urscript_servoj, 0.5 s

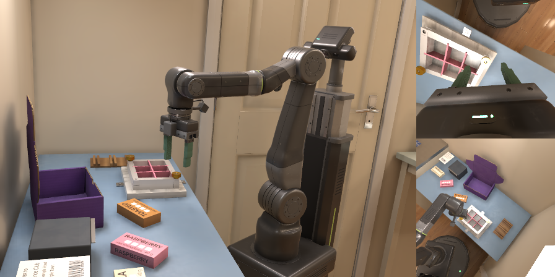R joints 18 5 87 0 88 159, 367 -170 109, 0 0 -100, -5 100 0, 70. Torso joints 220. Base. Camera 1125 685 487, -69 -67 -26, -71 70 7
servoj([0.3157, 0.0829, 1.5196, -0.0018, 1.5371, 2.7809])
rq_move(92)
set_torso([0.220])
set_base([0.000, 0.000, 0.0000])

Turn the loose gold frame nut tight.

servoj([0.3170, 0.0723, 1.3567, -0.0017, 1.7123, 2.7791])
set_base([0.000, 0.000, -0.0001])
